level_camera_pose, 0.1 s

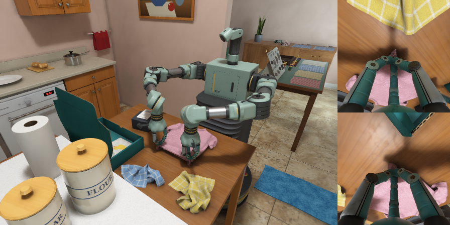R -65 662 840, 1 100 0, 38 0 92, 0, tips 0 -7 147, 6 0 147, -8 6 148. L 91 661 724, 0 100 0, -79 0 -61, 0, tips 0 4 147, 7 -4 147, -8 -4 146. Base. Camera 710, -1 50 87, 100 1 0
R484666460501600500538500592000t500500500i500500500m500500500 L523665431500600500421500439000t500500500i500500500m500500500 B500500500

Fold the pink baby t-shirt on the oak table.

R482669458500600499538500592047t500531477i464482465m539477462 L521669429500600500421500439045t500470477i465520465m535520467
